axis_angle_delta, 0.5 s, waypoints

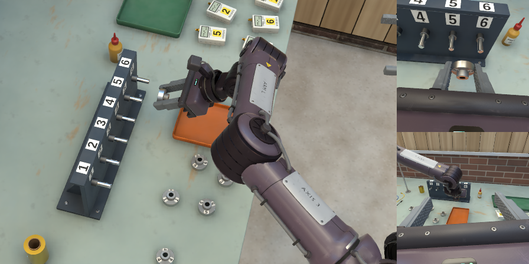R 433 -150 1130, 63 77 -7, 77 -63 10, 110. L 694 201 900, 60 53 -60, 66 -75 0, 37. Camera 20 668 2064, 40 -35 -85, -57 -82 7

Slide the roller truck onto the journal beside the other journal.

right position: -0.1 0.2 0.0; rotation: -0.90 -0.39 -0.19 0.1
left position: -11.1 13.8 0.0; rotation: -0.56 0.43 0.71 0.2; gripper: 2.8
